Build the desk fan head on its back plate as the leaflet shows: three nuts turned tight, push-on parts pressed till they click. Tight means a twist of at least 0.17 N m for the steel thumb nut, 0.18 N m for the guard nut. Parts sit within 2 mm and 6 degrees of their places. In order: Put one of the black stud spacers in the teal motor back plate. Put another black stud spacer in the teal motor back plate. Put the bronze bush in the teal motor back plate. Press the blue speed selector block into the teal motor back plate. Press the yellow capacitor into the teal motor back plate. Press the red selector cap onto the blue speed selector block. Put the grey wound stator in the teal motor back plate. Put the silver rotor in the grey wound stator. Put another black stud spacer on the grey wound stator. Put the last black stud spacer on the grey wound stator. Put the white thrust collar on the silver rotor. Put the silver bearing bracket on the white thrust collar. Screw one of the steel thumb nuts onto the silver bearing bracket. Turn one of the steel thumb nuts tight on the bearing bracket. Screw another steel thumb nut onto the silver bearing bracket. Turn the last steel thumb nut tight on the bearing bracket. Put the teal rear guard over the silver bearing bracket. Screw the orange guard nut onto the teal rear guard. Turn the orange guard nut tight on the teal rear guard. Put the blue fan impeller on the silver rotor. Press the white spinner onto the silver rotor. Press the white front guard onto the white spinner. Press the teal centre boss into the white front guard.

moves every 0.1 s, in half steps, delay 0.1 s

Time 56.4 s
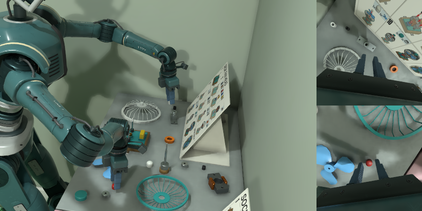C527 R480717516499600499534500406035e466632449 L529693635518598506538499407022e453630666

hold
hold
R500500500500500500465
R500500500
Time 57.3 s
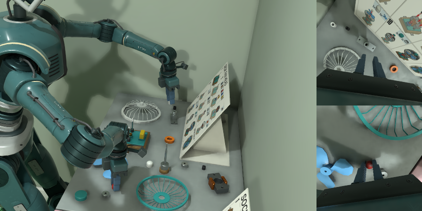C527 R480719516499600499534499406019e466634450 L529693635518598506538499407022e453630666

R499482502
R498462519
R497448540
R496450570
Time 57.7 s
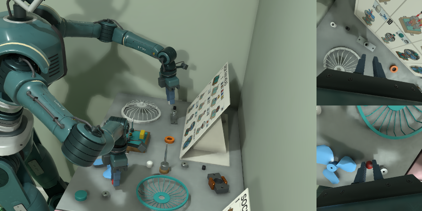C527 R479712520499600499534500406019e468632451 L529692635518598506538499407022e453630666

R496466590500498500500
R497478603e557508587
R495484605e552508593
R494486604502498501500
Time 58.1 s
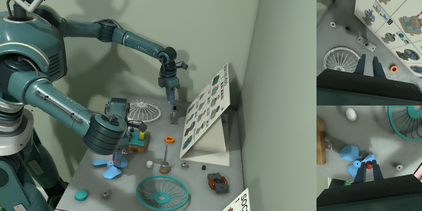C527 R479706540499600499535499406019e479633468 L529692635518598506538499407022e453630666

R494486604
R494486604
R494486604
R497486603501498498500
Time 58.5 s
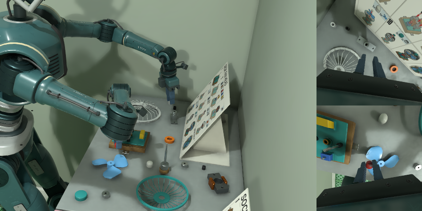C527 R478704559498600499536500407019e484635484 L529693635518598506538499407022e453630666

R497486603
R495488605
R495494599500498500500
R495506579
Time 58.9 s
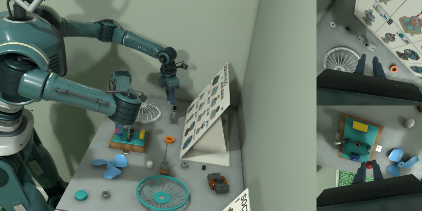C527 R477701581499600499536499407019e486636505 L529693635518598506538499407022e453630666

R497516553
R499514524
R500506507503500500500
hold
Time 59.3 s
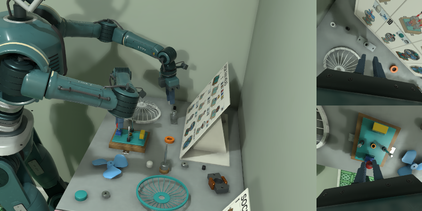C527 R476703590499600499537499407019e484637518 L529693635518598506538499407022e453630666

hold
hold
R500504500
R502510501
R502512501498498499500
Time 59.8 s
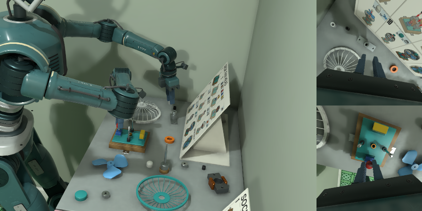C527 R476704590499600500537500407019e484638517 L529693635518598506538499407022e453630666

R501512498
R501512498
R501512498
R500512500
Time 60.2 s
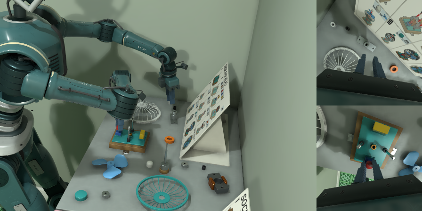C527 R477706590499600499538499407019e484638518 L529693635518598506538499407022e453630666

R500512500
R500512500
R500514500
R500518500
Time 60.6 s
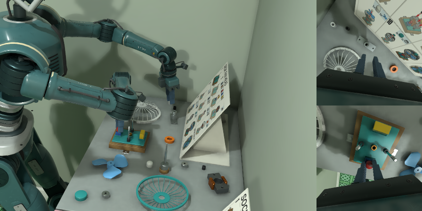C527 R477708590499600499538499407019e483639518 L529692635518598506538499407022e453630666

R501522498
R501524498
R500500500
hold
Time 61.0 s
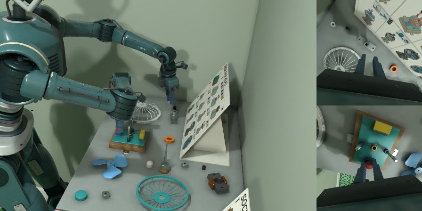C527 R477709590499600499538500407019e483640518 L529692635518598506538499407022e453630666

hold
hold
R500500500
hold
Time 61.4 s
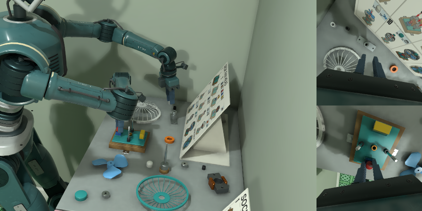C527 R477708590499600499538499407019e483639518 L529692635518598506538499407022e453630666

R500502500
R500506500
R498510499499502502500
R498516499
R498520499
R498524499
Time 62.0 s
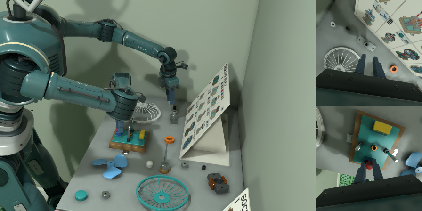C527 R477709590499600499537499407019e483640518 L529692635518598506538499407022e453630666

R498526499
hold
R500502500
hold
hold
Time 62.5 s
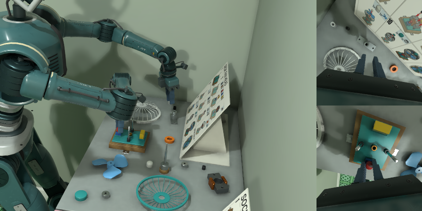C527 R477709590499600499537499407019e483640518 L529693635518598506538499407022e453630666

hold
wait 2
R498500499
R498498499
hold
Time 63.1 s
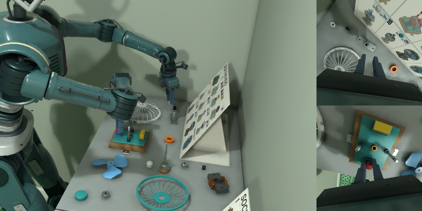C527 R477709590499600499537499407019e483640518 L529692635518598506538499407022e453630666

R500496500
hold
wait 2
R500492500
R500484500
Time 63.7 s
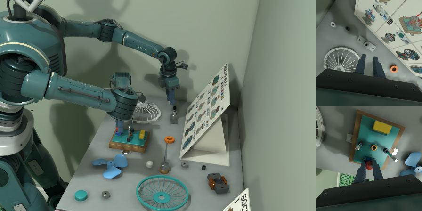C527 R477708590499600499537499407019e483639518 L529692635518598506538499407022e453630666

R500480500
R500482500
hold
R500496500
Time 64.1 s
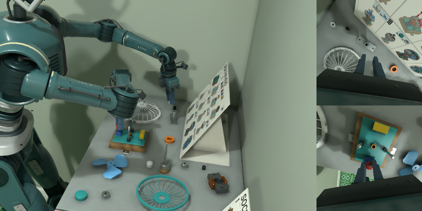C527 R477704590499600499537499407019e484637518 L529692635518598506538499407022e453630666

hold
R500500500
hold
R500506500
R500510500503498500500
R500512500
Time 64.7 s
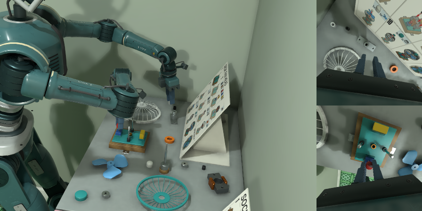C527 R477705590499600499537499407019e484638518 L529692635518598506538499407022e453630666

R501512498
R500512500
R500512500
R500512500
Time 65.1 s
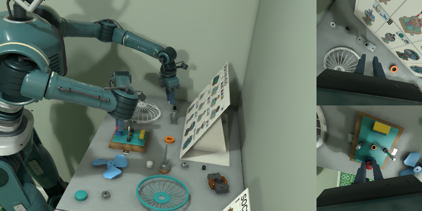C527 R477707590499600500538500407019e483639517 L529692635518598506538499407022e453630666

R500512500
R500512500
R500516500
R500520500
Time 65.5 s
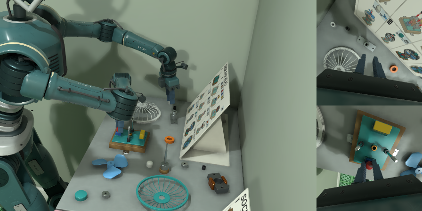C527 R477709590499600500538500407019e483639518 L529692635518598506538499407022e453630666

R500522500
R502500501
R500500500
hold
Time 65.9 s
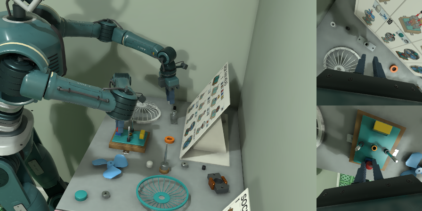C527 R477709590499600499538500407019e483639518 L529693635518598506538499407022e453630666

hold
hold
hold
hold
R500498500
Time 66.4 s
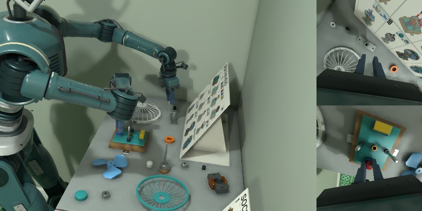C527 R477709590499600500538500407019e483639518 L529692635518598506538499407022e453630666

hold
R500496500
hold
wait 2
R500486500
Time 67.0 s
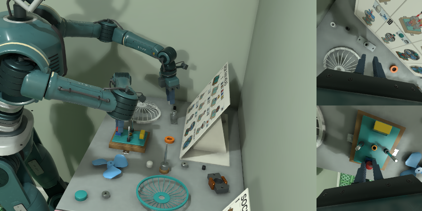C527 R477708590499600500538500407019e483639518 L529692635518598506538499407022e453630666

R500472500
R500466500
R500470500
R500482500
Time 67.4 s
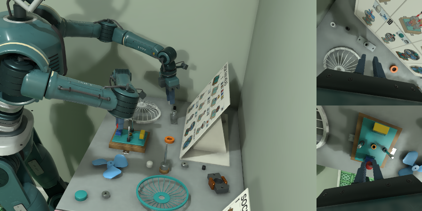C527 R477703590499600500538500407019e484636517 L529692635518598506538499407022e453630666

hold
hold
hold
R500504500
R500508500
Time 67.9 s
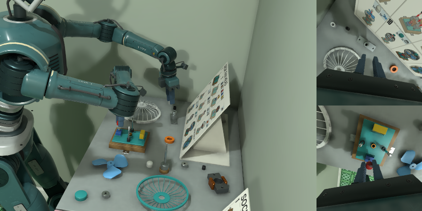C527 R477701590499600500538500407019e485636517 L529693635518598506538499407022e453630666

R500512500
R498512499498502499500
R497512500
R499512502
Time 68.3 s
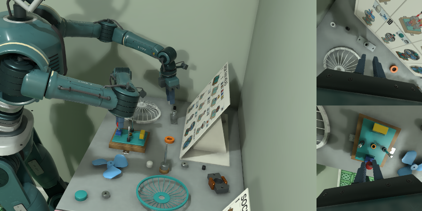C527 R477703590499600499537500407019e484637517 L529693635518598506538499407022e453630666

R500512500
R500512500
R500512500
R500512500
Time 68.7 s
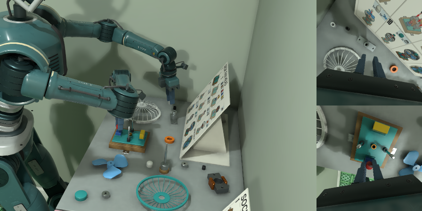C527 R476706590499600499537499407019e484638518 L529693635518598506538499407022e453630666

R500510500
R498510499
R500508500
R500506500
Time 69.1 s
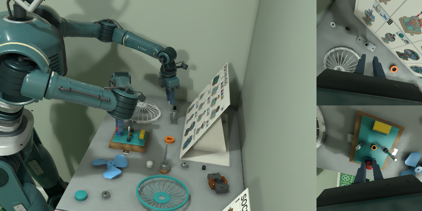C527 R477708590499600499537499407019e483639518 L529693635518598506538499407022e453630666

R500506500
R498508499
R498512499
R498516499
R498518499499500502500
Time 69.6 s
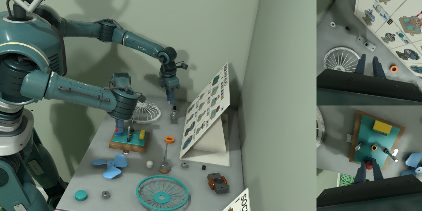C527 R477709590499600499537500407019e483639518 L529692635518598506538499407022e453630666

R498520499
R498524499
R500500500
hold
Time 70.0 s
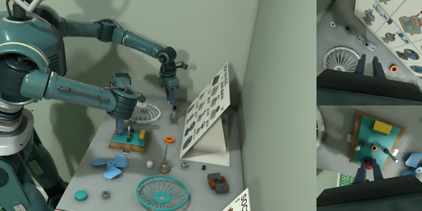C527 R477709590499600499537500407019e483639518 L529692635518598506538499407022e453630666

hold
hold
hold
hold
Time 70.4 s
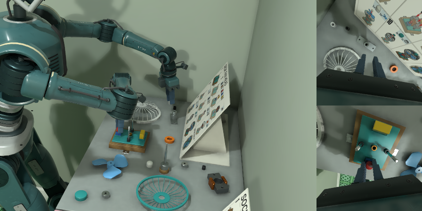C527 R477709590499600499537499407019e483639518 L529692635518598506538499407022e453630666

R498504499
R498510499
R498514499
R498518499
R498520499
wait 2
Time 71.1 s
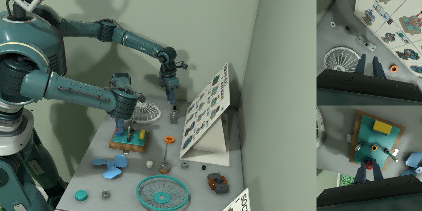C527 R477709590499600499537499407019e483639518 L529692635518598506538499407022e453630666

hold
R498520499499504502500
R498518499499514502500
R498518499500524500500
R498520499500526500500
R498520499499526502500
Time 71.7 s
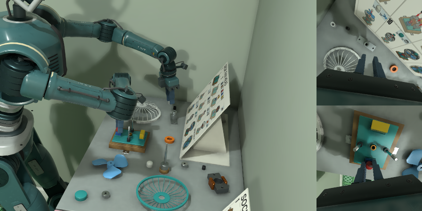C527 R477709590499600499529500404019e483639518 L529692635518598506538499407022e453630666

R498518499499526502500
R498518499499526502500
R498520499499526502500
R498520499499522502500
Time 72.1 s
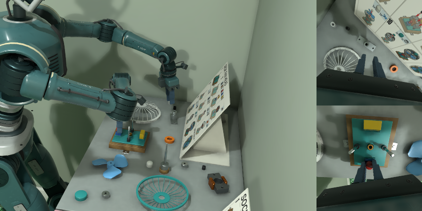C527 R477709590499600499511499401019e483640518 L529692635518598506538499407022e453630666

hold
hold
hold
R500508500500502500500
R498514499500502500515
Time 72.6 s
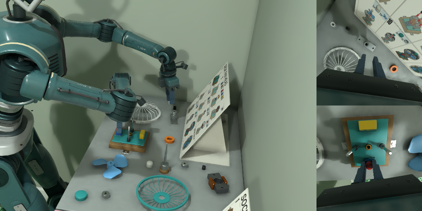C527 R477709590499600499504499400019e483641518 L529692635518598506538499407022e453630666

R498514499499502502508
hold
hold
hold
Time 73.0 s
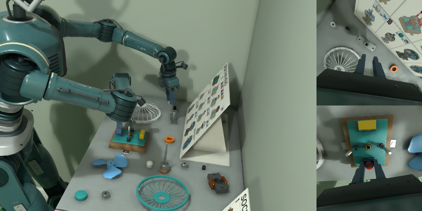C527 R477709590499600499504499400027e483641518 L529692635518598506538499407022e453630666

hold
R498504499
R498492499500500500500
R497482500
R499476502501500498500
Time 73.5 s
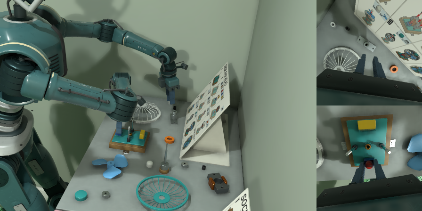C527 R476708590499600499504499400027e483640518 L529693635518598506538499407022e453630666

R500486500
hold
hold
R500500500500500500473
hold
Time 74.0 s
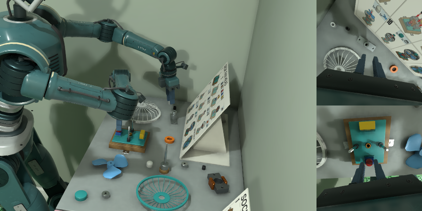C527 R476705590499600499504499400027e483639517 L529692635518598506538499407022e453630666

hold
hold
hold
hold
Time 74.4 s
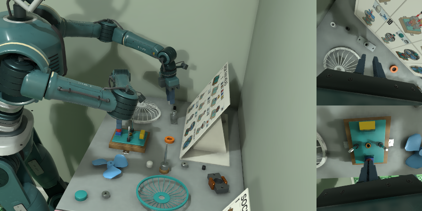C527 R476705590499600499504499400000e484639517 L529692635518598506538499407022e453630666

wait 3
R500504497
R500506497502498501500
R500510497
R500512497
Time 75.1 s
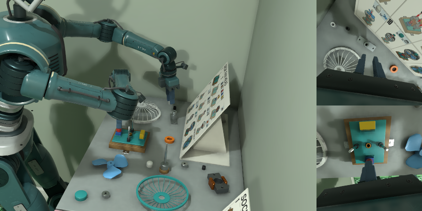C527 R476705590499600500504500400000e484639517 L529692635518598506538499407022e453630666

R500516497
R500518497497500500500
R501522496
R501524496
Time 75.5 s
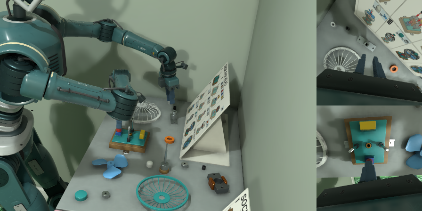C527 R476705590499600500505500400000e484639517 L529692635518598506538499407022e453630666

R501528496
R501530496
R501534496
R501536496
R501540496
hold
R501502498
hold
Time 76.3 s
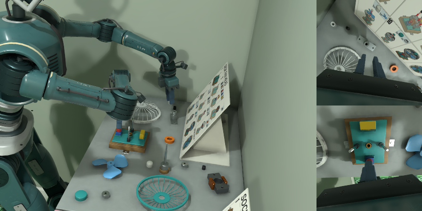C527 R476705590499600500505500400000e484639517 L529693635518598506538499407022e453630666

R502504501500500500500
hold
hold
hold
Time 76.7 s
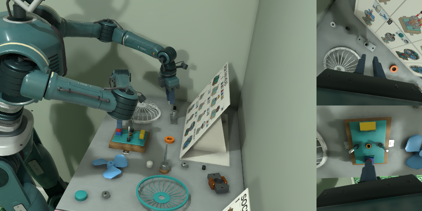C527 R477705590499600500504500400000e484639517 L529692635518598506538499407022e453630666

R498498496
R498494496500500500530 L500502500
R500494500
hold
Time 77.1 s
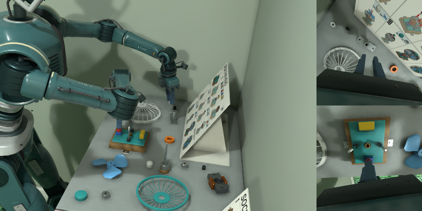C527 R476705590499600500504500400000e484638517 L529693635518598506538499407022e453630666

hold
hold
hold
hold
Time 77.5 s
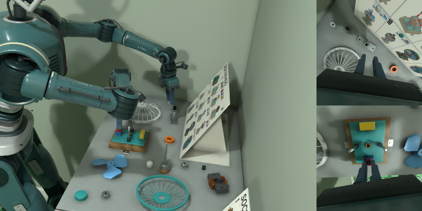C527 R476704590499600500504500400022e484638517 L529693635518598506538499407022e453630666

hold
hold
hold
R500508500
R500514500
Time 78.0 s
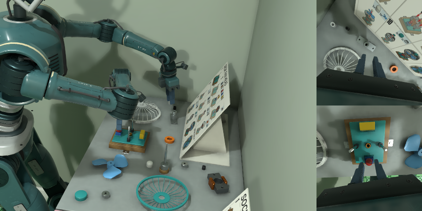C527 R476705590499600500504500400030e484638517 L529693635518598506538499407022e453630666

R500518500
R500516500
R500510500
hold
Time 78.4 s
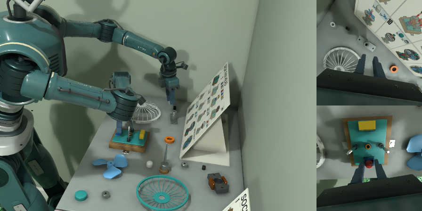C527 R476708590499600500504500400030e483640517 L529693635518598506538499407022e453630666

hold
R500500500500500500470
hold
hold
hold
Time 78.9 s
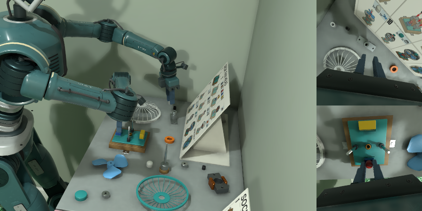C527 R476708590499600500505500400019e483640517 L529693635518598506538499407022e453630666

hold
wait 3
R500494500
R500486500
R500474500
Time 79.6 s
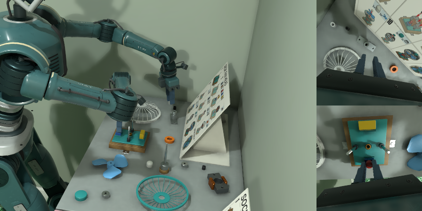C527 R476707590499600500504500400019e483640517 L529693635518598506538499407022e453630666

R500470500
R500480500
hold
hold
